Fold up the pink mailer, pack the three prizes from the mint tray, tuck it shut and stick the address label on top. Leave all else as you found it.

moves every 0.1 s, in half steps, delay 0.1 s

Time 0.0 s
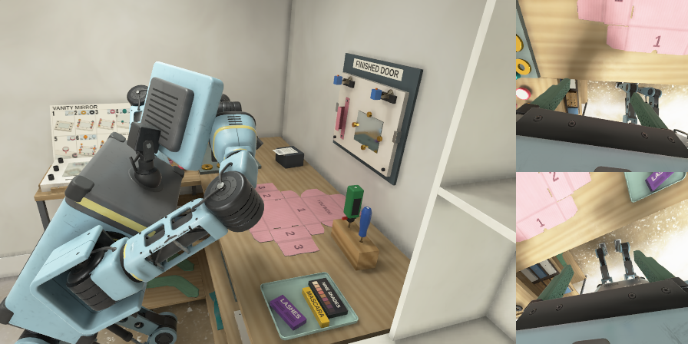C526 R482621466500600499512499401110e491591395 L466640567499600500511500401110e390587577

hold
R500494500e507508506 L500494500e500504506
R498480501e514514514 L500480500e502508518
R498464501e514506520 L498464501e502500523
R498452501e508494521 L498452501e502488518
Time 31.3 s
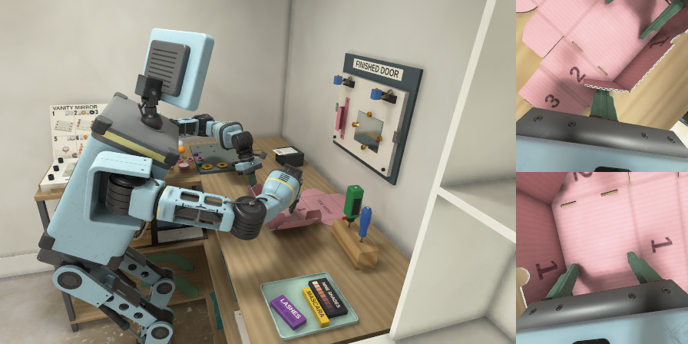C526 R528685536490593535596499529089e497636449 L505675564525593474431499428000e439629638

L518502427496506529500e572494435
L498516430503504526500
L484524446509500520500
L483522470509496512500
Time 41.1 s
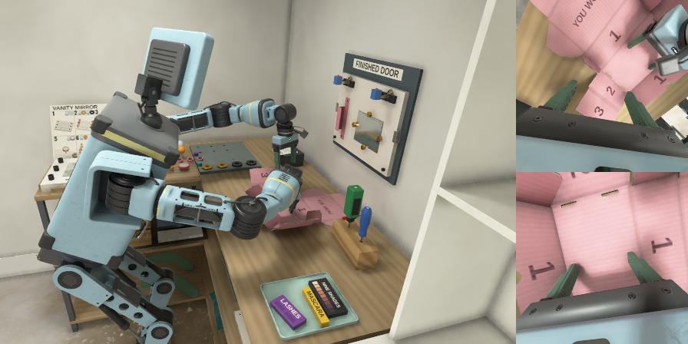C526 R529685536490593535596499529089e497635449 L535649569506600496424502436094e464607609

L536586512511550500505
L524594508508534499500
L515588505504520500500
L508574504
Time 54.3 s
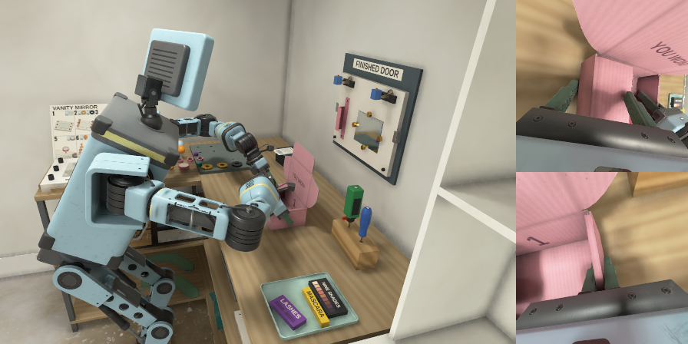C526 R537682514555582517529500404010e496630430 L523670559558578476515460409078e444628634

L502540510543486508477
L501540515536488512500
L502538512528490513490
L502528516519494510485
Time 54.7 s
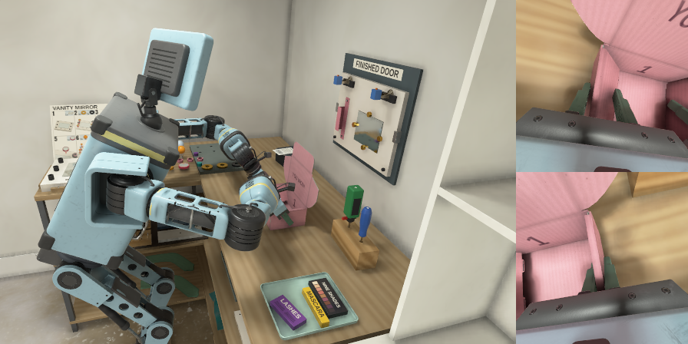C526 R537682515555582517529500404010e496630430 L522677560558581509526492404040e455627624

L501520515508498505490
L500510513501500504490
L499508515501498504490
L499506515501498504490
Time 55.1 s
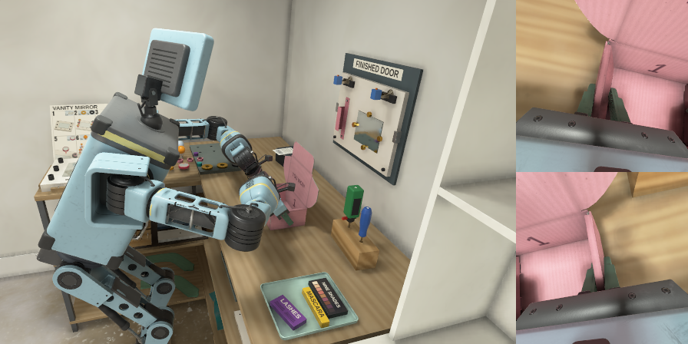C526 R537682514555582517529500404010e496630430 L522679562556581517528500404024e457627622

L499506515504498505490
L499508515506498504490
L500508513506498504491
L502510510504500505492
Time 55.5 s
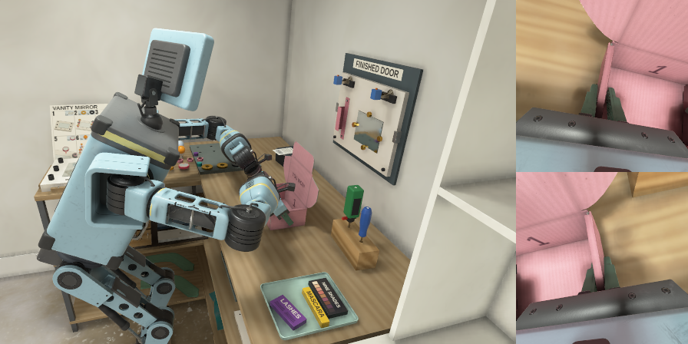C526 R537682514555582517529500404010e496630430 L521679563556581516528499404016e455627623

L501510508504500505493
L503510508504498505494
L503510503504498505495
hold
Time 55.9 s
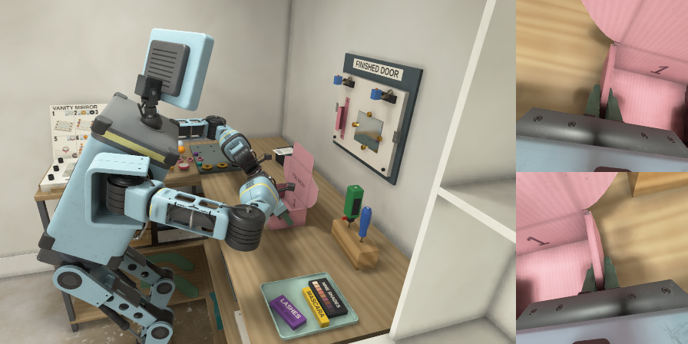C526 R537682515555582517529500404010e496630430 L521679564556581517528500404009e455626623

hold
L502516506499500503505
L502522506
L502530506499500503500e498506501
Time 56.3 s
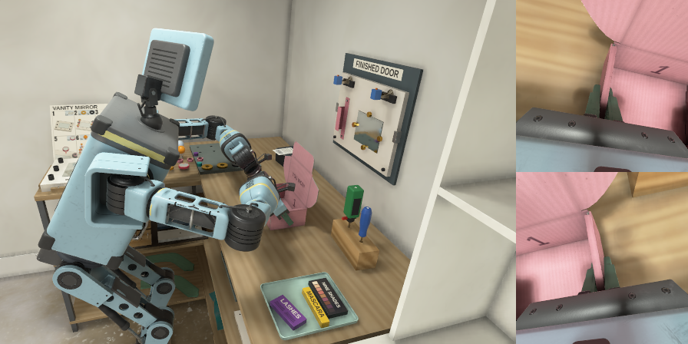C526 R537682514555582517529500404010e496630430 L521679564556581517528500404009e455627623

L502536506
L502542506499500503505
L502550506
L502552506
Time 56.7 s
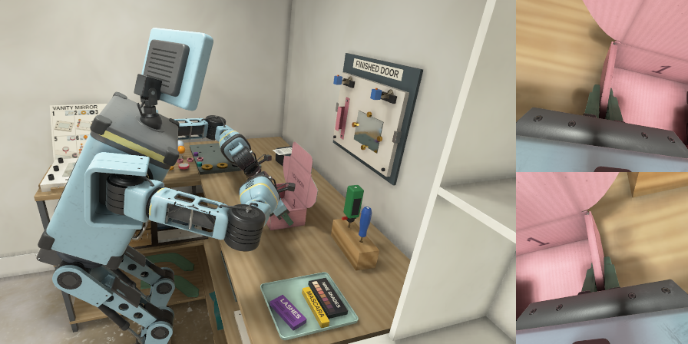C526 R537682514555582517529500404010e496630430 L521680564557581516528500404010e455626623

L502550506
L504544505
hold
hold
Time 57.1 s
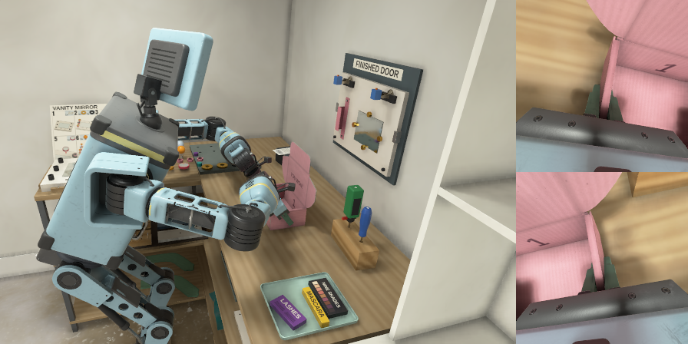C526 R537682514555582517529500404010e496630430 L521682564556581516528500404009e455628623

hold
hold
L504540505
R503522501 L504538505
R503514501 L504524505
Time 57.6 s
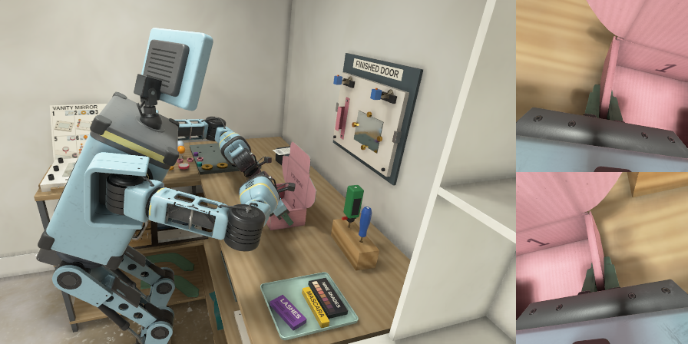C526 R537682514555582517529500404010e496630430 L521682564556581516528500404009e455628623

R503506501501500502517 L505510502501500502517
L505506502
R504504499500500500500
L503506503
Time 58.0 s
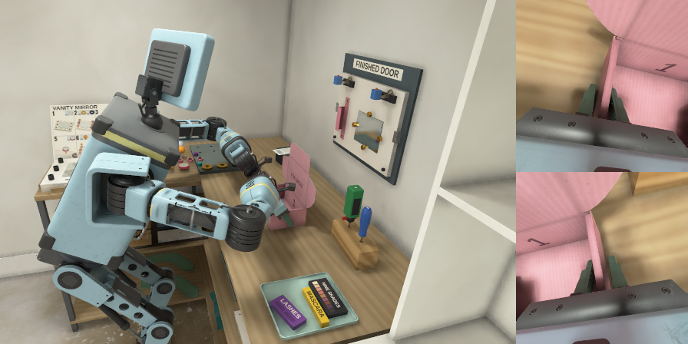C526 R537682515554582517530501404027e496630429 L521682563555582516528500404026e455628623

R502498499 L501500504
R494458496 L496472501499500503500
R486414492497500503500e503450490 L491440499496500508500e502462506
R489406481489496523500 L486418497495500515500e500448506
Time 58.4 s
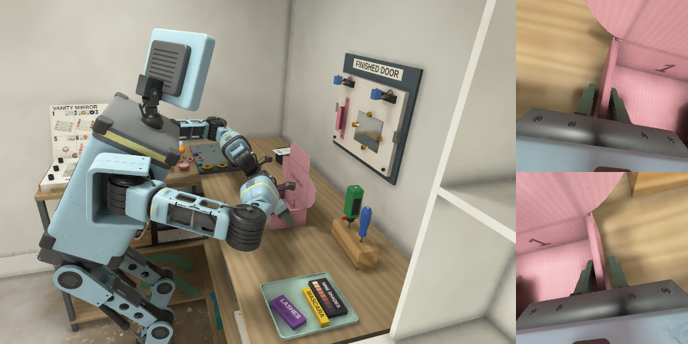C526 R537679514554582517530501404027e496629429 L521680564555582516528500404026e455627623

R494424466479490546506 L484416497494500524500e504448499
R507438438474476552500 L487418505491508533500
R520446410475462548509 L490416512490520538500
R531462386478452534500 L493414522493538532500
